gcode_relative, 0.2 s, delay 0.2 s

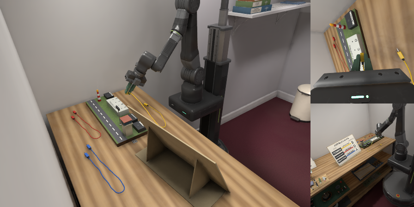R 499 -63 114, 46 -29 -84, -83 19 -52, 11. Base. Camera 947 947 690, -45 -72 -52, -83 55 -4

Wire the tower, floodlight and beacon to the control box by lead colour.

G91 G1 X14.7 Y0.4 Z5.4 A10.5 B-2.6 C-5.0 S0.0
